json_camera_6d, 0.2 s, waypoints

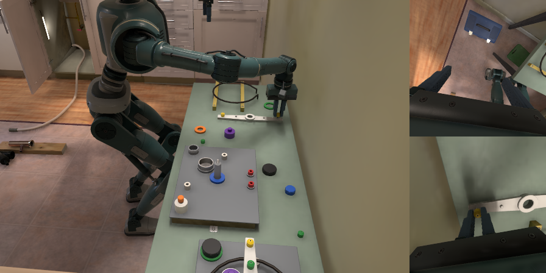R 297 -95 1317, 0 81 59, -100 1 -2, 15. L 11 -623 1684, 0 81 59, 16 58 -80, 110. Base. Camera 741, 0 -81 -59
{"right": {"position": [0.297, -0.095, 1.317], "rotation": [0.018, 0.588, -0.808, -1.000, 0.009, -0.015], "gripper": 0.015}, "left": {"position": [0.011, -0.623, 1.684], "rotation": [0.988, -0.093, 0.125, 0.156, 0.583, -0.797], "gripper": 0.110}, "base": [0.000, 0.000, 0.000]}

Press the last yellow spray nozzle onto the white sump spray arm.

{"right": {"position": [0.297, -0.086, 1.324], "rotation": [0.018, 0.588, -0.809, -1.000, 0.011, -0.014], "gripper": 0.000}, "left": {"position": [0.011, -0.623, 1.684], "rotation": [0.988, -0.093, 0.125, 0.156, 0.583, -0.797], "gripper": 0.110}, "base": [0.000, 0.000, 0.000]}
